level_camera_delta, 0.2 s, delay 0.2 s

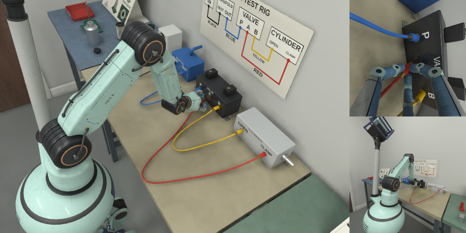R 148 887 936, 54 55 64, 81 -55 -21, 14, tips 0 -16 146, 11 6 145, -14 9 146. Base. Camera 924, 2 73 68, 100 -2 0

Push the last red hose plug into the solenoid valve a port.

R499496498494511487496t500502499i500500500m502497499
